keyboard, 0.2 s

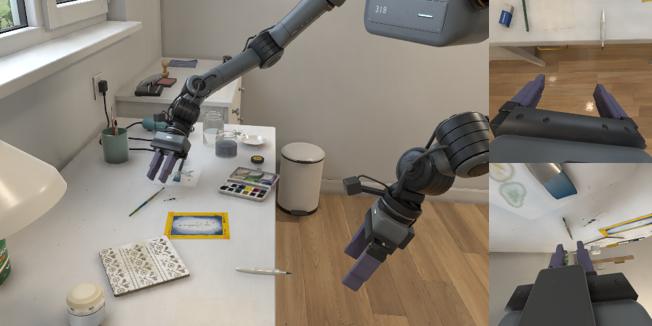R -211 537 1068, -29 64 -71, 93 0 -37, 26. L 214 482 639, -42 91 2, 24 9 97, 94. Base. Camera 592, 2 42 91, 100 -4 0

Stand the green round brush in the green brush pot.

R> a3 f18 s9
